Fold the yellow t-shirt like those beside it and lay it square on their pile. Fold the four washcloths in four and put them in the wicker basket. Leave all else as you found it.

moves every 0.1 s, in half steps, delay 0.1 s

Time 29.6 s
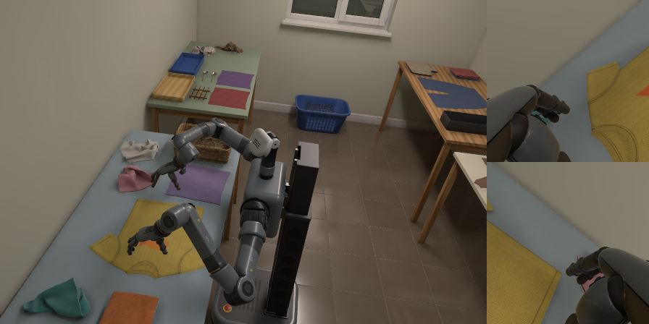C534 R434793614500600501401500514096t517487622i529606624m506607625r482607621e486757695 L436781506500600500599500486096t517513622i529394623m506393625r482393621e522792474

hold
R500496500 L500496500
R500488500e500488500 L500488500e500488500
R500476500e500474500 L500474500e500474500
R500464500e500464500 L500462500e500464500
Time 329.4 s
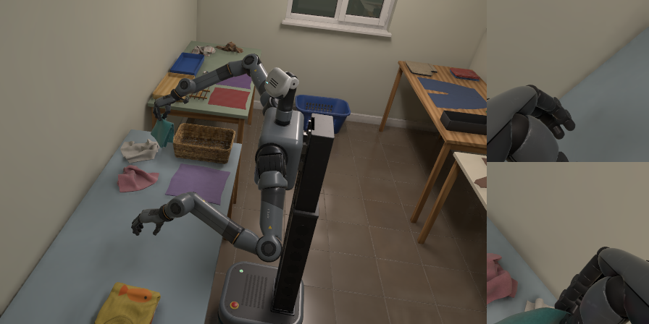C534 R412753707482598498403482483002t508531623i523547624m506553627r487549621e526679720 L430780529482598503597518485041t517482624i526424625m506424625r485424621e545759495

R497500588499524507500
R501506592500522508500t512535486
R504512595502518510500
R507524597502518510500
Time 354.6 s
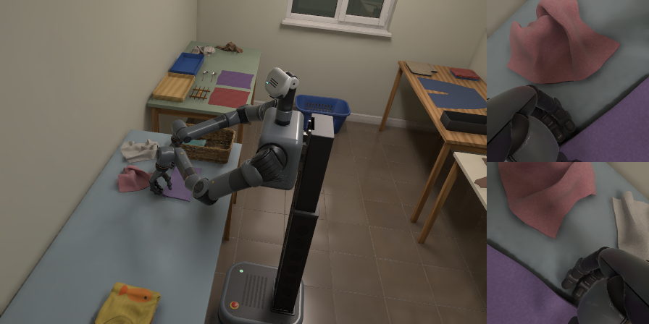C534 R435814687541591494410542513052t517513624i527581625m506580625r484580621e523743714 L427815635542591494590458488036t517480623i526427624m506428624r485428621e484754562

hold
R497500500 L499500501t500499500
R494498500 L496498502
R494498500 L494498500
R494498500 L493498502
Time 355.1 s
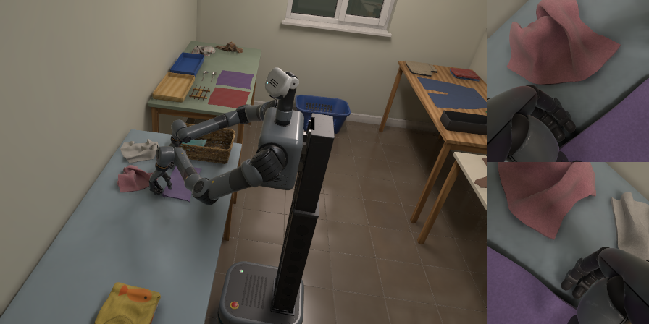C534 R434814687541591494410542513051t517513624i527580625m506580625r484580621e522743714 L427814635542591494590458488036t517479623i526427624m506427624r485427621e484754562

R493496502 L493496502
R492494500 L493494502
R492490500 L490490502
R492486500 L490486502
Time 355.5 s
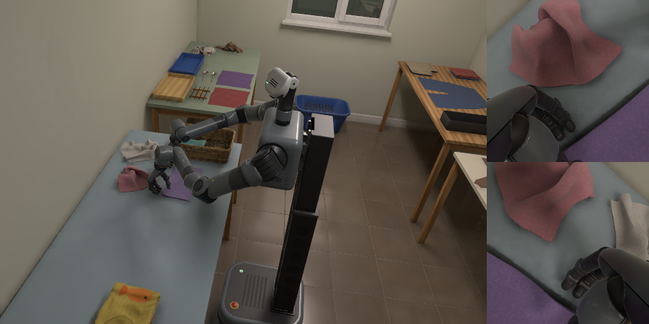C534 R433813687541591494410542513051t517513624i527580625m506580625r484580621e521743713 L425814636542591494590458488035t517479623i526427624m506427624r485427621e483753564

R490480502 L492480500
R493474502 L494474500
R496468499500496503500 L496470499500502503500
R501464493500490508500 L500468494502506507500
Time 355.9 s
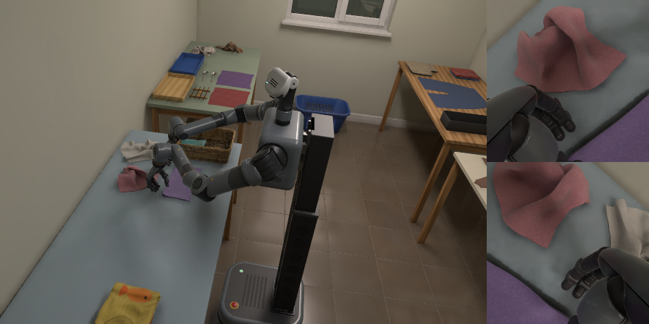C534 R431808687541591494410541513051t517513624i527580625m506580625r484580621e520741714 L423809636541591494590458488035t517479623i526427624m506427624r485427621e482751563

R508464488502484513500 L505466489503510511500
R512464487502480516500 L507466481503510514500
R512466487500480517500 L508466477502510516500
R512470484499478518500 L509466476503510517500
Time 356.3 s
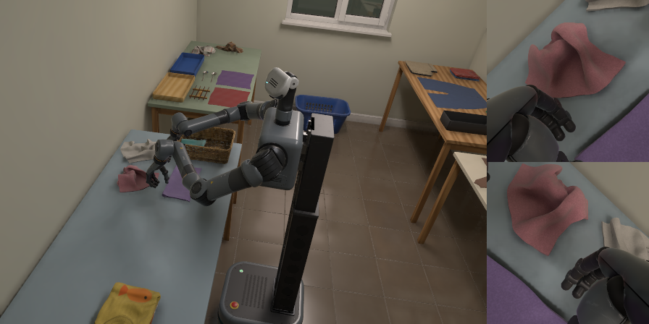C534 R432801685532595500405532502051t517513624i527580625m506580625r484580621e526738718 L424802633532594493592467481035t517479623i526427624m506427624r485427621e482753555

R514478483498476517500e529482522 L511466474505512515500
R514480483496472513500e525482518 L509466470505512515500
R515482481496470510500e522486515 L509468464505512515500
R515484478495470509500 L513472460505512513500e510502440
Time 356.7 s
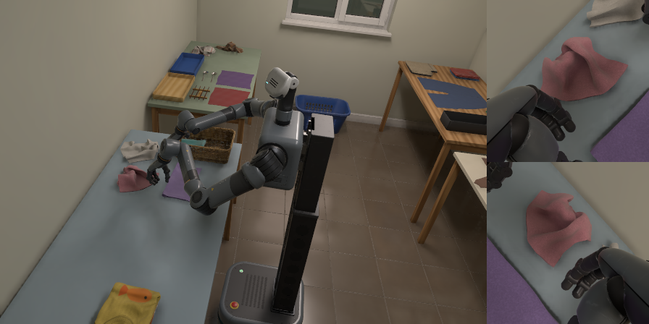C534 R435796682520598503404521483051t517513624i527580625m506580625r484580621e531735722 L425795627520598494594479472035t517479623i526427624m506427624r485427621e484756543

R515486478493470510500 L512472456505512510500
R516488480495472511500 L513472452505512510500
R518490478496472510500 L514474447505510510500
R516490477495472509500 L514476444503510508500
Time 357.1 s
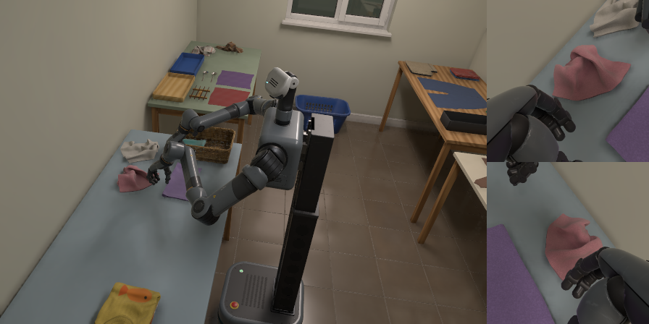C534 R438793677512599503408512462051t517513624i527580625m506580625r484580621e536733725 L428789618511599496592489463035t517479623i526427624m506427624r485427621e488756530

R516492477495472509500 L514478442503510508500
R516496477495474509500 L515482443503510508500
R516498477495476509500 L514484444503510508500
R515498481496478507500 L514486447504510507500
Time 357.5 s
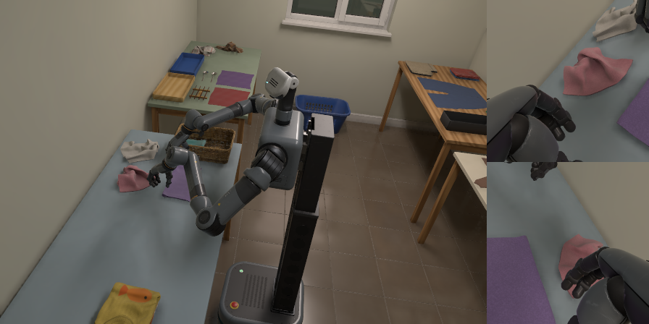C534 R441791672504600501417504444051t517513624i527580625m506580625r484580621e539731726 L431784606503600498590496456035t517479623i526427624m506427624r485427621e495755516

R511498486497484506500 L510490460503506506500
L504496482
hold
L499500501
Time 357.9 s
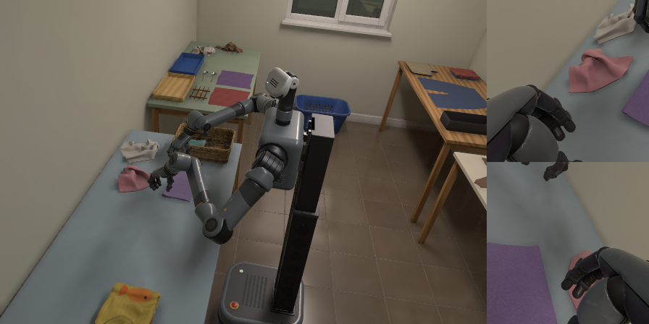C534 R443791669500600500423500436051t517513624i527580625m506580625r484580621e540731726 L433782599500600500588500452035t517479623i526427624m506427624r485427621e498754511

hold
hold
L501500499
R501500499
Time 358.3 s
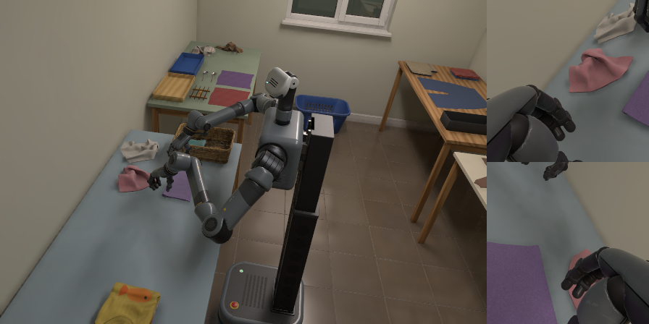C534 R443791670500600500423500436051t517513624i527580625m506580625r484580621e540731726 L433782599500600500588500452035t517479623i526427624m506427624r485427621e498754511

R503500500
hold
hold
hold
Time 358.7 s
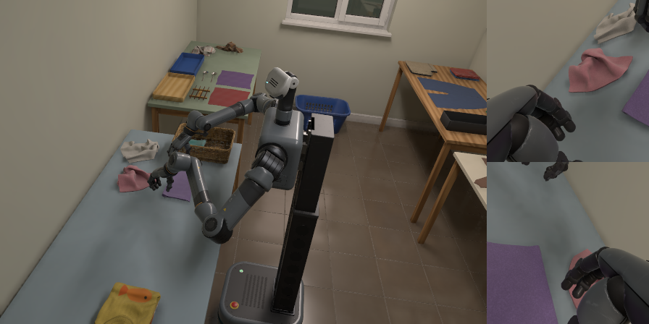C534 R443791670500600500423500436051t517513624i527580625m506580625r484580621e540731727 L433782599500600500588500452035t517479623i526427624m506427624r485427621e498754511

R500500494500492500500
R501500490500486500500
R502504486500482500500
R504508484500478500500
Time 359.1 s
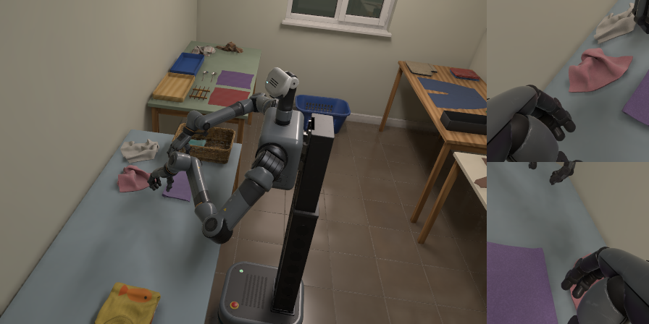C534 R443791668500600500429500430051t517513624i527580625m506580625r484580621e538731726 L433782599500600500588500453035t517479623i526427624m506427624r485427621e498754511

R505510483500474500500
R505514483500470500500
R505522483500470500500
R505526483500468500500
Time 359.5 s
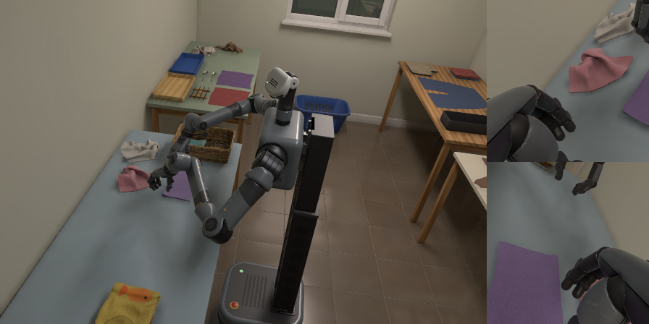C534 R444795664500600500445500416051t517513624i527580625m506580625r484580621e535733724 L433782599500600500588500453035t517479623i526427624m506427624r485427621e498754511

R504528484499468499500
R505530486499468499500
R504534487500470500500
R505536489500472500500
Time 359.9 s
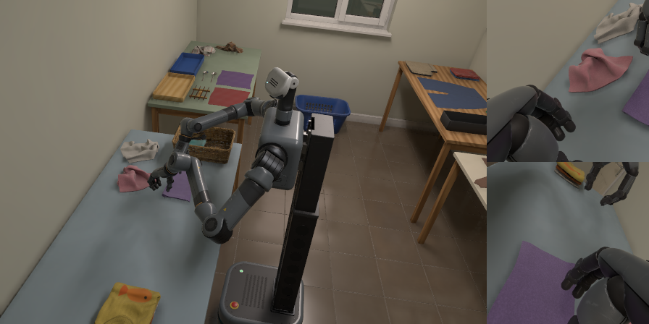C534 R445802661500600500466500406051t517513624i527580625m506580625r484580621e530736721 L433782599500600500588500453035t517479623i526427624m506427624r485427621e498754511

R505542491500474500500
R504546493500478500500
R503542494500482500500
R503534497500486500500
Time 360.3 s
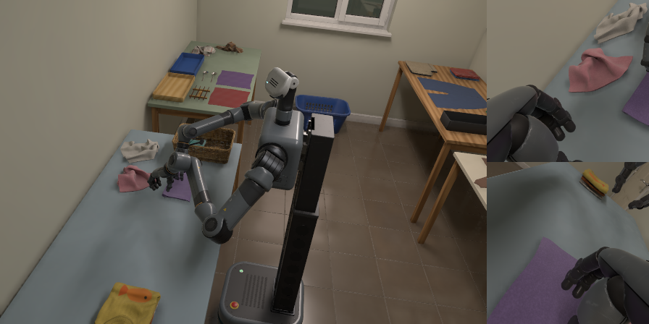C534 R446811659500600500483500401051t517513624i527580625m506580625r484580621e527741717 L433782599500600500588500453035t517479623i526427624m506427624r485427621e498754511

R501520499
R500506500500498500500
R500500500
hold
R500502500
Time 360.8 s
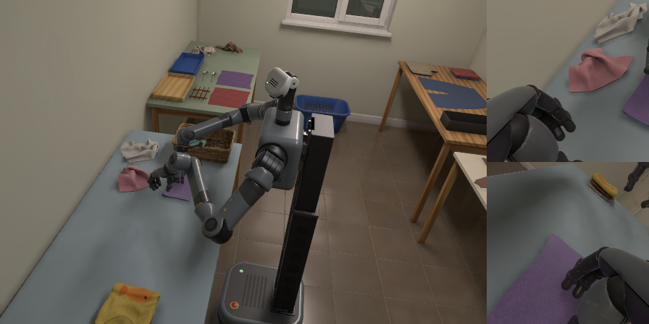C534 R446814659500600500486500401051t517513624i527580625m506580625r484580621e526742716 L433782599500600500588500453035t517479623i526427624m506427624r485427621e498754511

R500508500
R500516500
R501520501
R501520501
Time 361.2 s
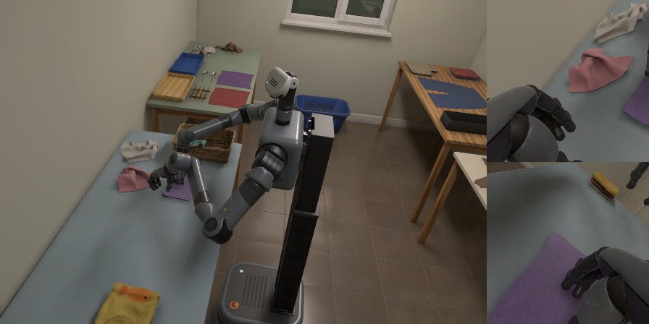C534 R446816659500600500486500401051t517513624i527580625m506580625r484580621e526743715 L433782599500600500588500453035t517479623i526427624m506427624r485427621e498754511

R500516500
R501510499
R500508500500502500500
hold
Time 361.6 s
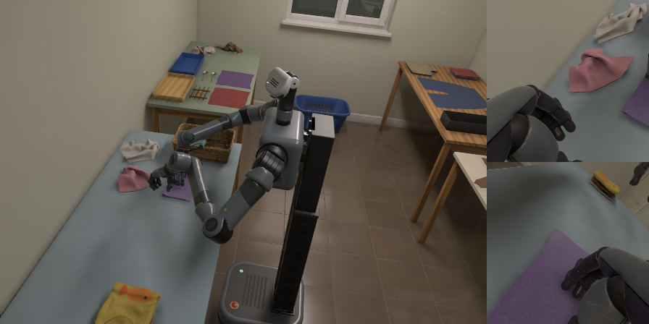C534 R446818659500600500486500401051t517513624i527580625m506580624r484580621e526744715 L433782599500600500588500452035t517479623i526427624m506427624r485427621e498754511

R500506500
L499500499
Rm500500501
Rt501501500
hold
Rt501502500
Rt500503500i500497500m500497500r500497500
Rt500505500i500495500m500495500r500495500
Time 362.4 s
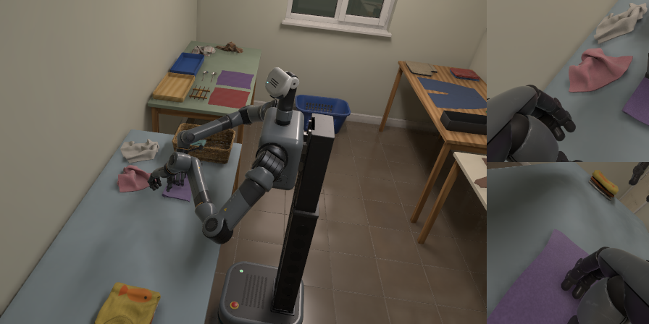C534 R446818659500600500485500401049t517513624i526579625m506579625r484580621e526744715 L433782599500600500588500453035t517479623i526427624m506427624r485427621e499754510

Rt500505500m500495500r500495500
Rt500505500i500495500m500495500r500495500 L499500501
Rt500504500i499495500m500495500r500495500
Rt500504500i499494500m500495500r500495500
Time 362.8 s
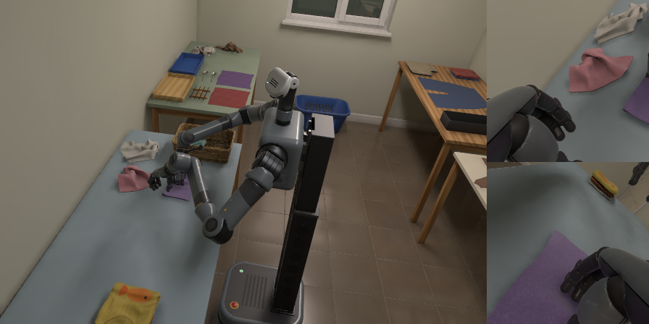C534 R446818659499600500485500401040t517517624i526574625m506573625r485573621e526744715 L433782599500600500588500453035t517479623i526427624m506427624r485427621e498754510

R503506503t500505500i499494500m500495500r500495500
Rt500505500i499494500m500495500r500495500
Rt500505500i499494500m500495500r500495500
Rt500505500i499494500m500495500r500495500
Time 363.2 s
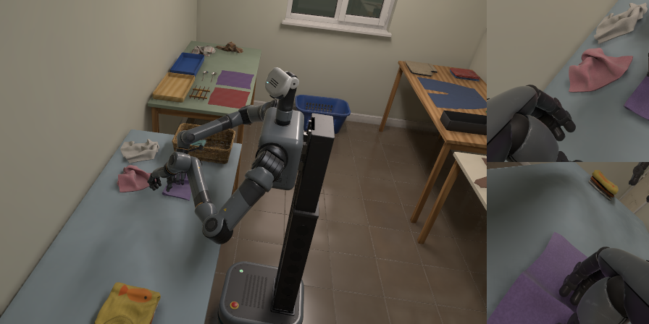C534 R446817659499600500485500401030t516521624i525568625m506567625r486567621e526744715 L433782599500600500588500453035t517479623i526427624m506427624r485427621e498754510

Rt500506500i499493500m500495500r500495500
Rt500506500i499493500m500495500r500494500
Rt501507499i499493499m500495500r500494500
Rt501507499i499492499m500495500r501494500
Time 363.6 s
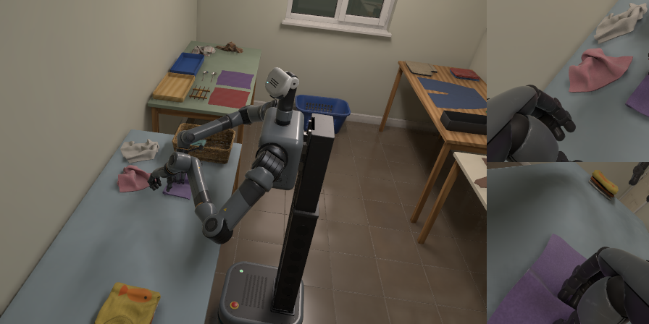C534 R446817659499600500485500401019t516525624i525561625m506561625r486560621e526744715 L433782599500600500588500453035t517479623i526427624m506427624r485427621e498754510

Rt501507500i499493499m500495500r501494500
Ri499493500m500495500r501494500
Rt500501500i500498500m500495500r501494499
Ri500498499m500494500r501494499 L499502501
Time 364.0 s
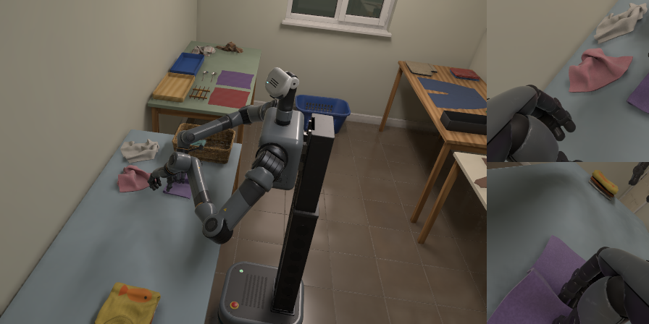C534 R446817659499600500485500401013t516527625i524557626m506557625r487553621e526744715 L433782599500600500588500452035t517479623i526427624m506427624r485427621e498754510

Rm500494499r500495500
Rm500493499
Rt500505499i500497499m500497499
Rt501517496i499491497m500496497
Rt503528492i499486495m500493496
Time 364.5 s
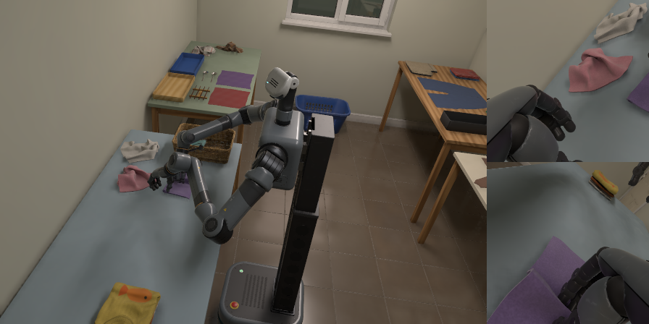C534 R446817659499600500485500401012t516526624i524556625m506553626r487548621e526744715 L433782599500600500588500453035t517479623i526427624m506427624r485427621e498754511

Rt504535487i499482492m500490495
R501506501
Rt504533487i499483493m500489495
Rm500488495 L499500499
hold
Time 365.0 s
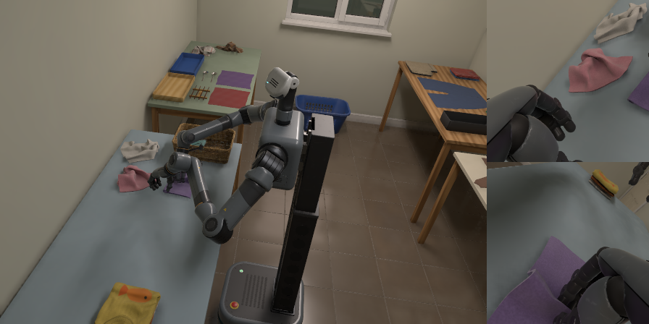C534 R446817659499600500485500401006t516530624i524552625m506554625r487548621e526744715 L433782599500600500588500452035t517479623i526427624m506427624r485427621e498754511

Rt504534486i499483492m500487494
R500506500i499482492
hold
hold
Rt504535486m500487494
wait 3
R501508501 L499500501
Rm500487494
R501506501
Ri499482492
Rt504536486
hold
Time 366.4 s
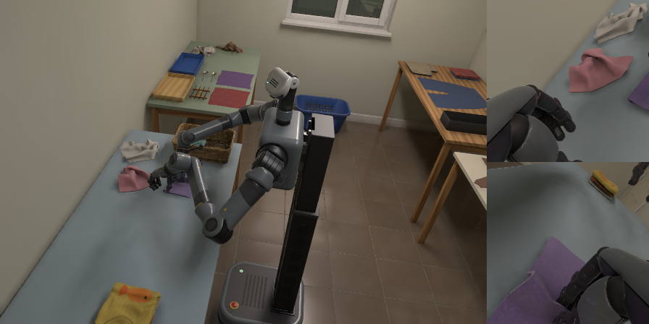C534 R446817659499600500485500401006t516529624i524551625m506552626r487548621e526744715 L433782599500600500588500453035t517479623i526427624m506427624r485427621e498754510

hold
Rm500486493
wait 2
R501496501i498482491
R501484501
R500470500t504536485
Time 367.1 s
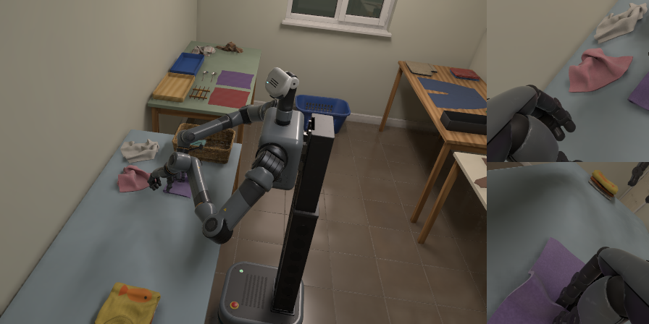C534 R446816659500600500485500401005t516530625i524550625m506552626r487548621e526743716 L433782599500600500588500453035t517479623i526427624m506427624r485427621e498754511

R500460500
R500452500
R500448500500498500500
R501446501
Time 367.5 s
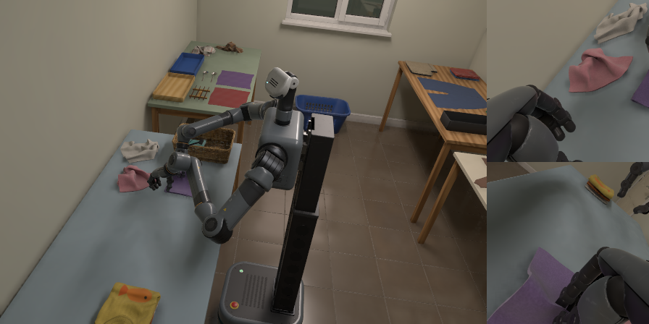C534 R446806659500600500485500401005t516530625i524550625m506552626r487548621e527740718 L433782599500600500588500453035t517479623i526427624m506427624r485427621e498754511

R501444501
R501442501
R500442500500502500500
R501444501
